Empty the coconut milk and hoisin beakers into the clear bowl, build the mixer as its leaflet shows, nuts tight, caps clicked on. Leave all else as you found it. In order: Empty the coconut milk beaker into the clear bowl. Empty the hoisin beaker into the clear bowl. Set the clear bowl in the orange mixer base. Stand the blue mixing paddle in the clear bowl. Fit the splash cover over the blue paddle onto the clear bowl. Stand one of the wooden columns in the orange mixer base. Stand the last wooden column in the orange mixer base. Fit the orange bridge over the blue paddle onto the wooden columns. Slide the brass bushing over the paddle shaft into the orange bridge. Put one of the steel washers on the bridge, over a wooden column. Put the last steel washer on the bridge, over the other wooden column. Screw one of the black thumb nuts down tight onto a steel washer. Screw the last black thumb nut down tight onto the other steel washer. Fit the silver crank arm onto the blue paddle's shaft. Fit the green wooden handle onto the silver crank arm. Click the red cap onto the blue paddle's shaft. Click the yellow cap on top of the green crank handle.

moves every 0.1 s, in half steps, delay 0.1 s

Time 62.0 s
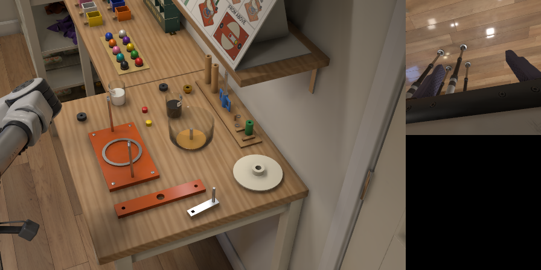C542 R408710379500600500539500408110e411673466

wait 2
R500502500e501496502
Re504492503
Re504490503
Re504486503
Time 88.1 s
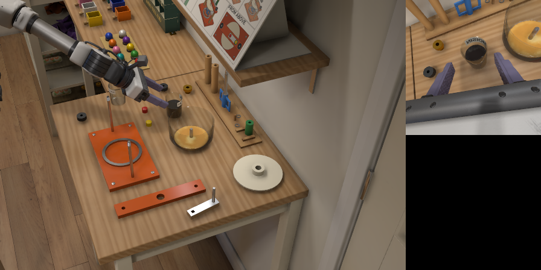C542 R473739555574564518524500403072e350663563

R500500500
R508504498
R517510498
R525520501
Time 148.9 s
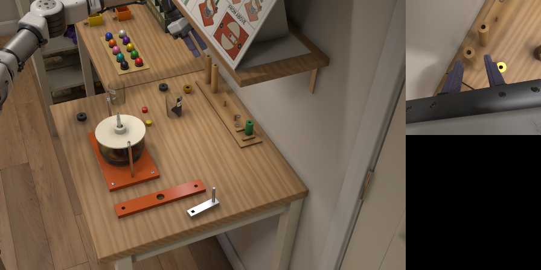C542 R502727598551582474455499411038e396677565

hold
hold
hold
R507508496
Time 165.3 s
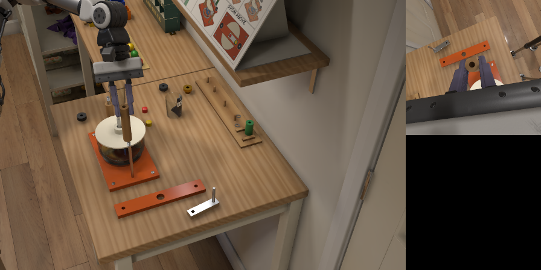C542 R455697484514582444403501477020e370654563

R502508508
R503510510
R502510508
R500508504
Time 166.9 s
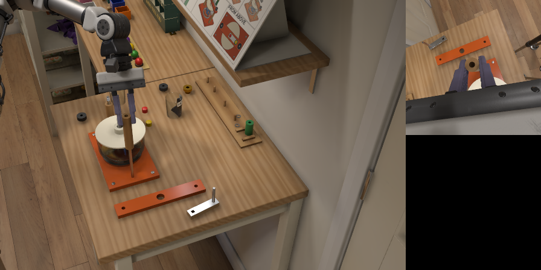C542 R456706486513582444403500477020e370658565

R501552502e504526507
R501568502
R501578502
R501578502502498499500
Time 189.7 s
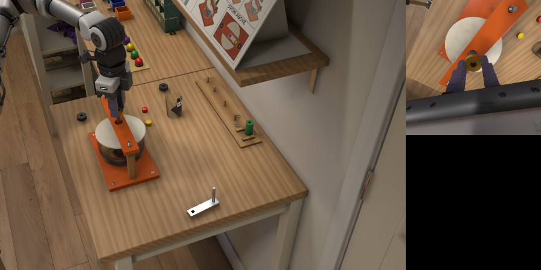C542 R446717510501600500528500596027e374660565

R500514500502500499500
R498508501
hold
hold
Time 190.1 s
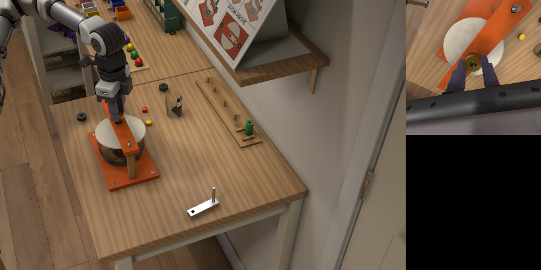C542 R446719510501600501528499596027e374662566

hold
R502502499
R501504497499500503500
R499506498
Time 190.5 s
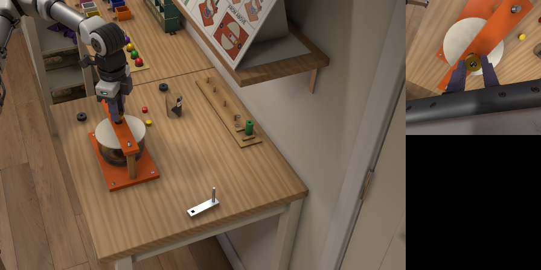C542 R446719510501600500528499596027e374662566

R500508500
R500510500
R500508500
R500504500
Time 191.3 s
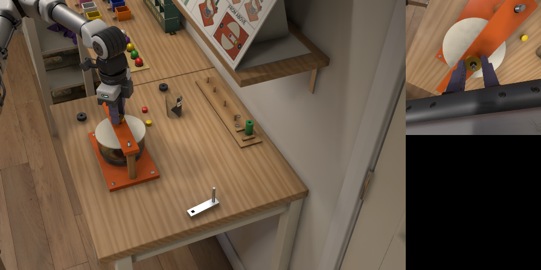C542 R446722510500600500528500596027e375663566

R499512498
R497510499
hold
hold
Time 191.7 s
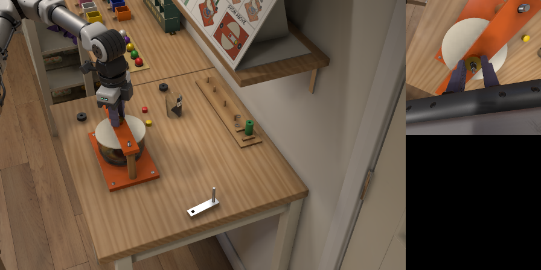C542 R446724510501600500528500596027e375664566

R500504500500500500519
hold
hold
hold
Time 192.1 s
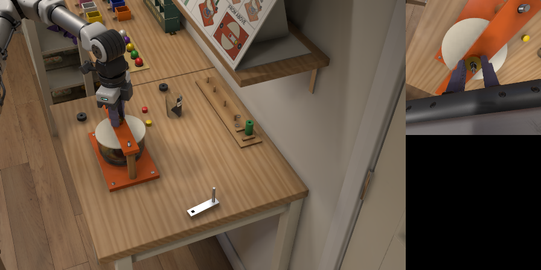C542 R446724510501600500528500596027e375664566

hold
hold
hold
hold
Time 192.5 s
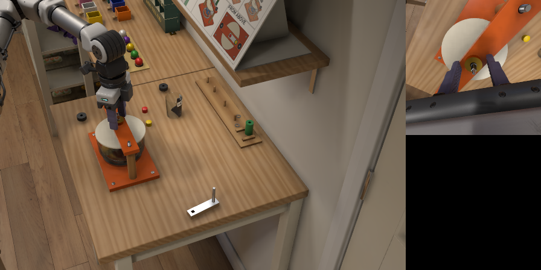C542 R446724510501600500528500596046e375665566

hold
R500486500
R500472500
R500454500
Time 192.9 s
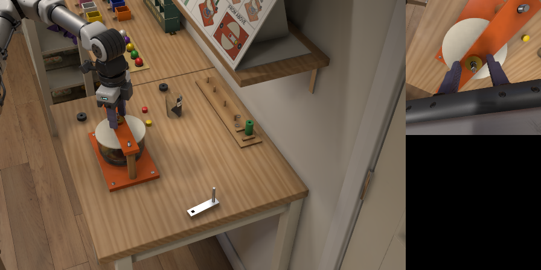C542 R446722510501600500528500596046e374664566

R500442500500500500478
R504450500500502500500
R511472499500504500500
R529500504500508500500
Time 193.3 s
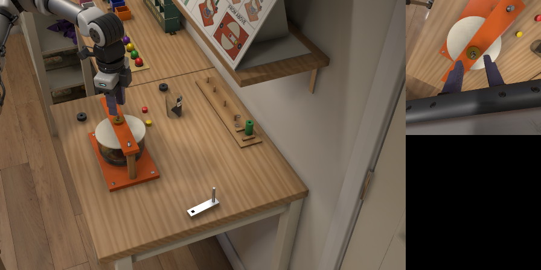C542 R446712510501600500529500596029e374659565

R548522508500514500500
R570542510500520500500
R584552512500526500500
R591556513500528500500
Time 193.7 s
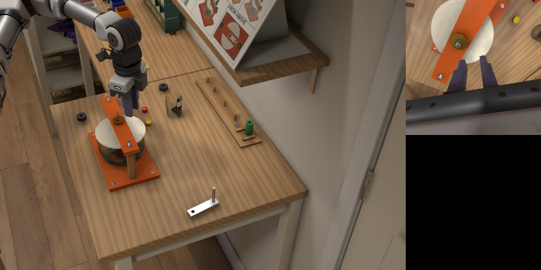C542 R458718511501600500540500592024e382662565

R594558514502530499500
R595558516502534499500
R596558518501538497500
R595556521499542498500
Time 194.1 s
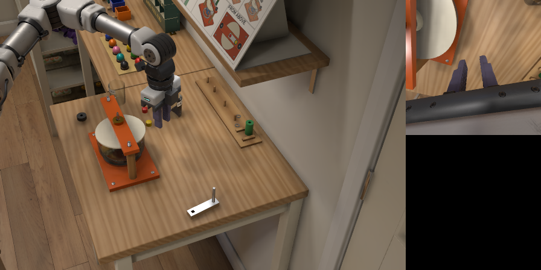C542 R477730514500600500560500580024e399669563

R594552528501542497500
R593544539501536497500
R592536551501528497500
R592528560502522499500
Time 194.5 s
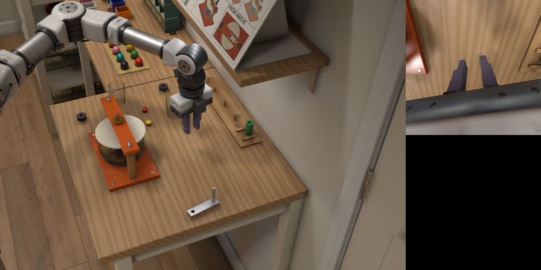C542 R497740520500600500580500560024e413676558

R589524563502520499500
R589522563499520498500
R586522562501518497500
R576520556501516497500
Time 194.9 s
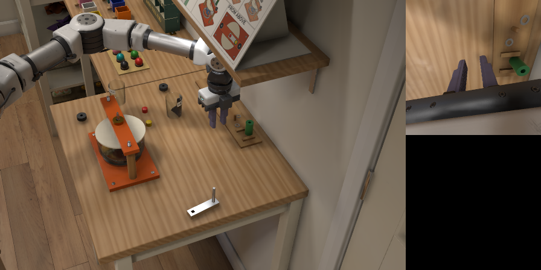C542 R516746533500600499588501548024e425680551

R562516545501512497500
R543510533501508497500
R526506521502506499500
R514504511
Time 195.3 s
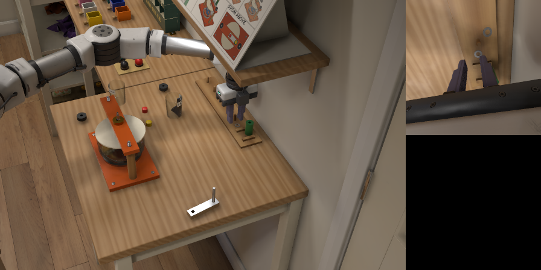C542 R527749541500600499591500541024e436683541

hold
R500500500
hold
hold
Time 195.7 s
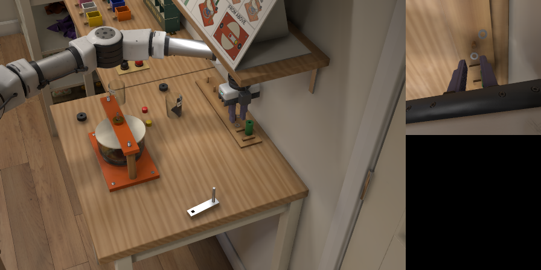C542 R528749542500600500592500540024e438684539

R501508502
R501516502
R501522502
R503522501
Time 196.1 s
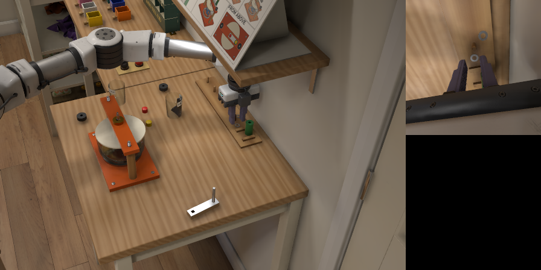C542 R528751542500600500592500540024e438685539

R503520501
R501516502
hold
hold
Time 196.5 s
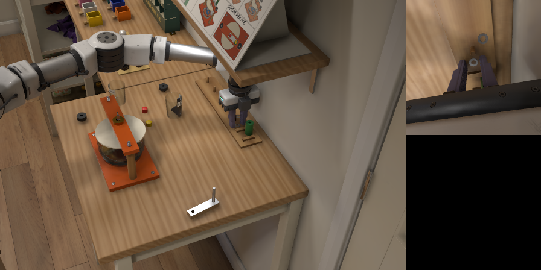C542 R529755542500600500592500540024e439687538

R500500500500500500476
hold
hold
hold
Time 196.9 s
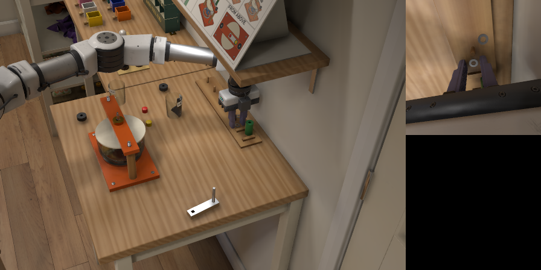C542 R529755543500600500592500540017e439687538

hold
hold
hold
hold
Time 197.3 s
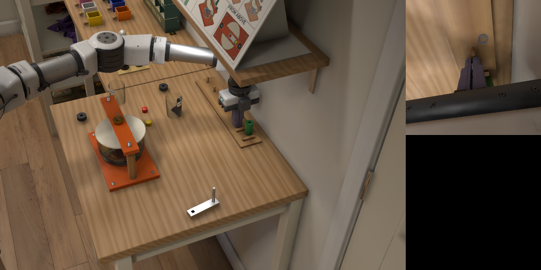C542 R529755543500600500592500540001e439687538

R500500500500500500523
hold
hold
hold
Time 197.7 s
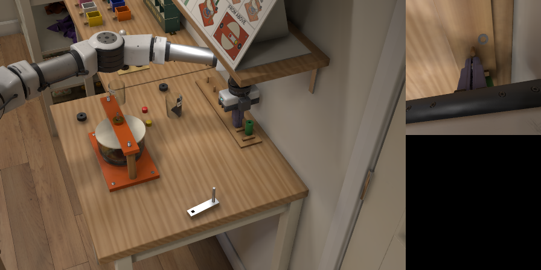C542 R529755543500600500592500540001e439687538

hold
hold
hold
hold
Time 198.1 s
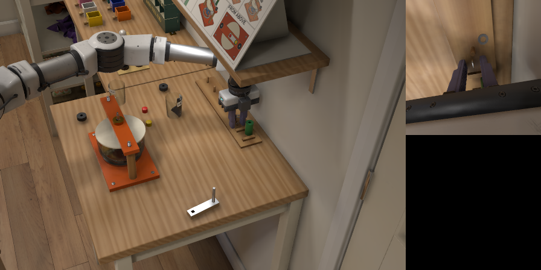C542 R529755543500600500592500540024e439687538

R499492498
R499480498
R499472498
R499472498
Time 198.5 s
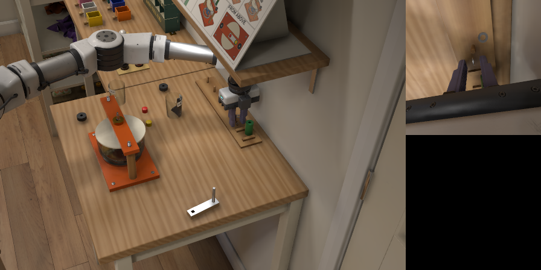C542 R529753542500600500592500540024e439686539

R499478498
hold
hold
hold
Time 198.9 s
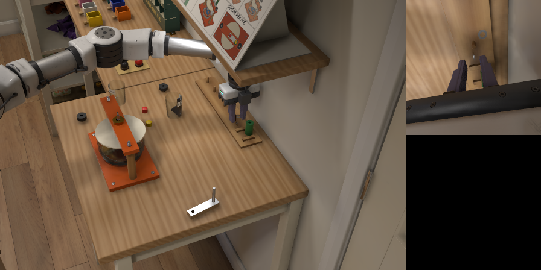C542 R528749542500600500592500540024e438684539

R491492500500492500500
R479480502500482500500
R458474509500470500500
R437478517500464500500
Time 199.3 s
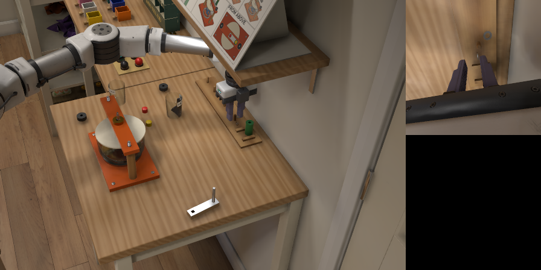C542 R525746542500600500588500548024e436682542

R418496529500464500500
R408514534498466501500
R414522533498466501500e418514551
R428520526498466501500
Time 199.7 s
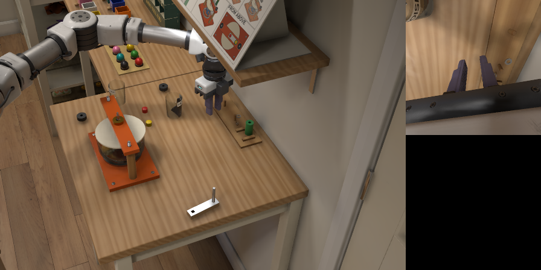C542 R508746549501600500572499569024e420680554

R450514516498474501500
R468510511500482500500
hold
R496502500
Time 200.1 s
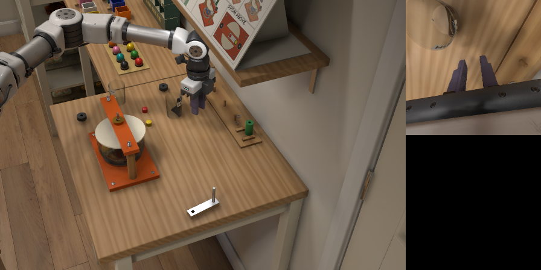C542 R499749552501600500560499580024e409682560

hold
hold
R511498495500508500500
R527498487500516500500
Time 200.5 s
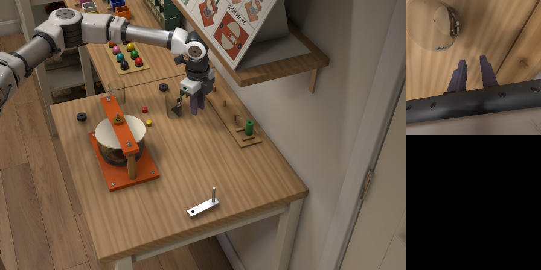C542 R499749552501600500560499580024e409682560

R552496470500526500500
R572496456500534500500
R585496447500536500500
R587498451500532500500
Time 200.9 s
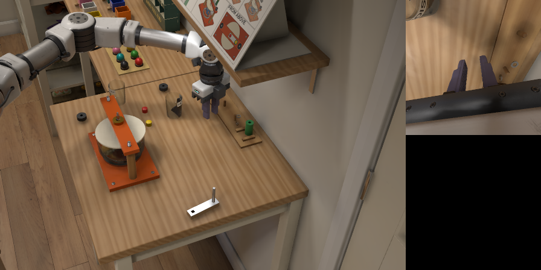C542 R511748545501600500575500566024e418682555

R579500475502532499500
R565504501502534499500
R542506517502530499500
R523506520500522500500
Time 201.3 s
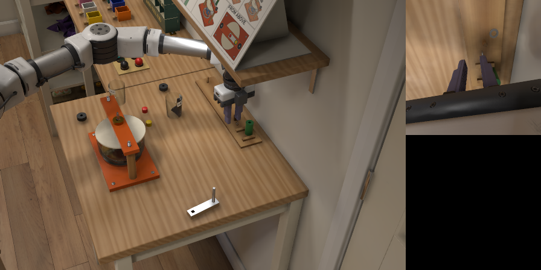C542 R526748541500600500589500547024e435683543

R509502513
R503500505
hold
hold
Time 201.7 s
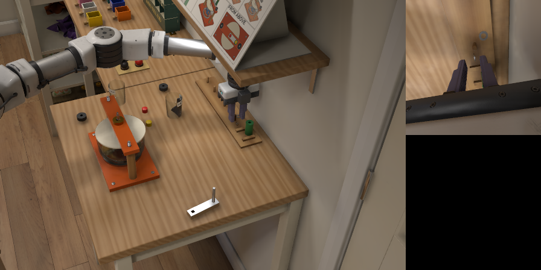C542 R528749543500600500592500540024e438684540

hold
R499508498
R497516495
R495520494
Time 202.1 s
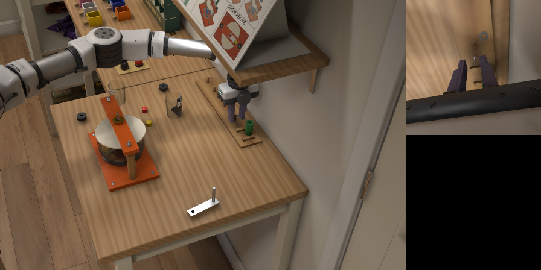C542 R528750542500600500591500540024e438684540

R493514495
R491508495
R491504495
R492500497
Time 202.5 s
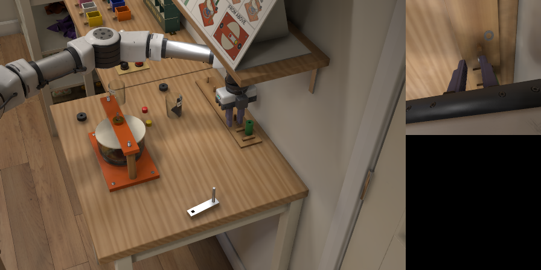C542 R526753541500600500591500540024e436686541

R495498498
R498492501
R502486504
R504482505
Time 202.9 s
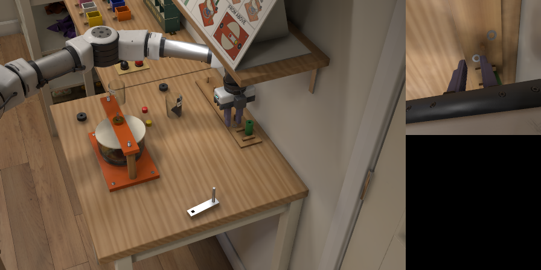C542 R525752541500600500591500540024e435685542

R504484503
R503492501
hold
R500500500
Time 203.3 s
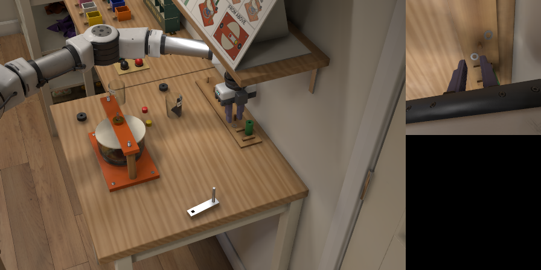C542 R526749542500600500591500541024e436684542

hold
R500500500
R500508500
R503518501
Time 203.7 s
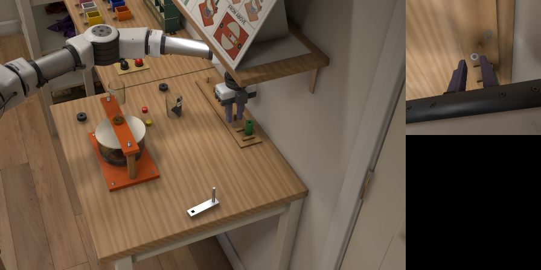C542 R526749542500600500591500540024e436684542

R503524501
R503524501
R501520502
R501516502
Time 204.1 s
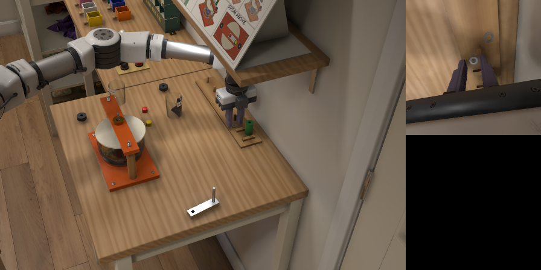C542 R526754542500600500591500540024e436686541

R500508500
hold
R500500500500502500496
hold
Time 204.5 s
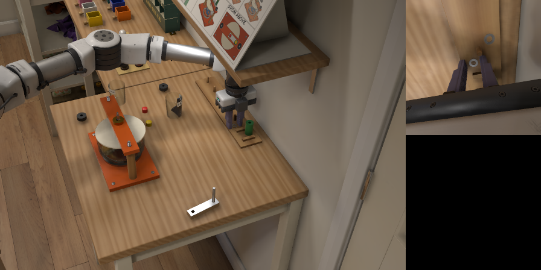C542 R526755542500600500592500540024e436687541

hold
hold
R500500500500500500496
hold
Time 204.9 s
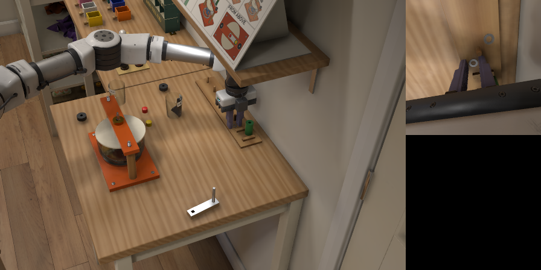C542 R527755542500600500592500540016e437687541

R500500500500500500496
hold
R500500500500500500496
hold
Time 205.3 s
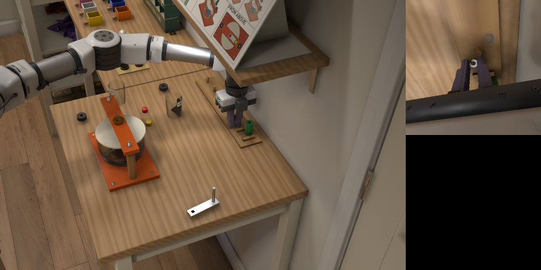C542 R527755542500600500592500540014e437687541

hold
hold
R500488500
R497476499
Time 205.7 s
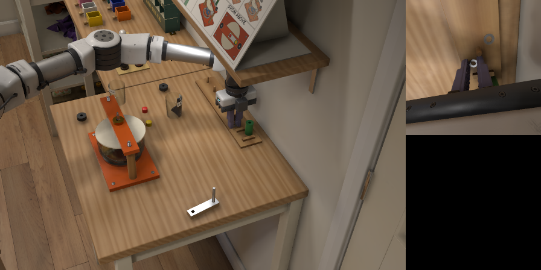C542 R527755542500600500592500540014e437687541

R488468493500496500500
R472470485500494500500
R450472471500492500500
R429476459500488500500
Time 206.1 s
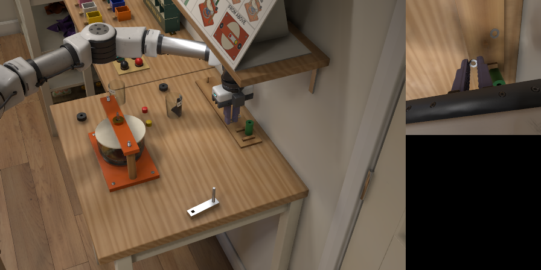C542 R523749540500600500591499542014e433684544

R415476450500486500500
R410474448498486501500
R409470446499484503500
R411466446499484503500
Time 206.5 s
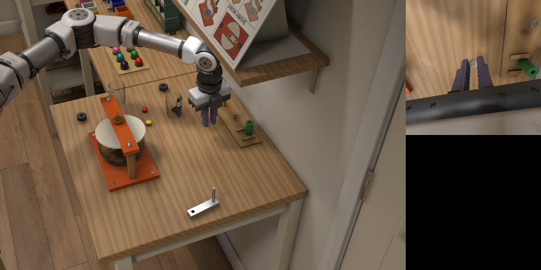C542 R505743530501600501586499551014e419679555

R413462445498484501500e442480526
R413458445496484502500e446480522
R416452446499484503500e454474516
R419448444499486503500
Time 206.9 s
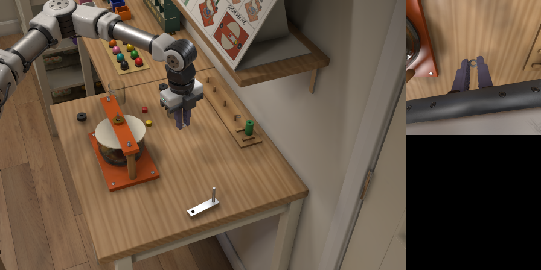C542 R486735519501600500579499561014e407674561

R422450440499484503500
R426452436498482501500
R428454430498482501500
R431456427499482503500
